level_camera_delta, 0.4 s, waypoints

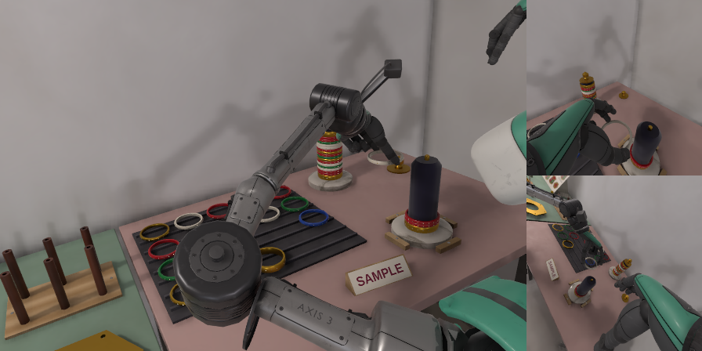R 446 142 712, 1 100 0, -81 1 58, 96, tips 15 -12 123, 21 106 124, 4 106 125, -13 107 122, -28 104 102. L 216 307 753, 58 81 10, 8 7 -99, 66, tips 18 -12 126, 24 -97 126, 4 -89 126, -10 -40 66, -21 -39 59. Base. Camera 507, -4 41 91, 100 9 0

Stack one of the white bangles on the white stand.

R500500500 L584489504500501499485t500495500i500500500m500504500r500499500l500500500
